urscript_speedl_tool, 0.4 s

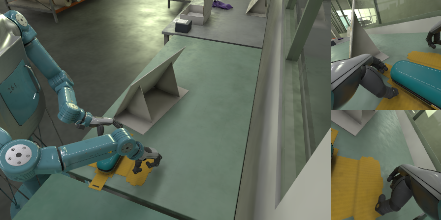R -67 778 533, -7 99 -15, 85 14 51, 29, tips 16 17 107, 16 77 108, 7 44 74. L -224 781 692, 37 88 -32, -74 7 -67, 62, tips 17 -10 125, 21 -86 126, 4 -87 125. Base. Camera 799, 0 66 75, 100 -1 0

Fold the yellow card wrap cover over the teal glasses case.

speedl(in_tool([0.065, 0.070, 0.023, 0.00, 0.00, 0.00]), a=5) # right
rq_move(178) # right
set_thumb([0.000, 0.000, 0.000]) # right
set_index([0.000, 0.000, 0.000]) # right
set_middle([0.000, 0.000, 0.000]) # right
speedl(in_tool([-0.002, 0.000, -0.001, 0.00, -0.01, 0.00]), a=5) # left
rq_move(79) # left
set_thumb([0.000, 0.003, 0.000]) # left
set_index([0.000, -0.003, 0.000]) # left
set_middle([0.000, 0.000, 0.000]) # left
set_base([0.000, 0.000, 0.000])
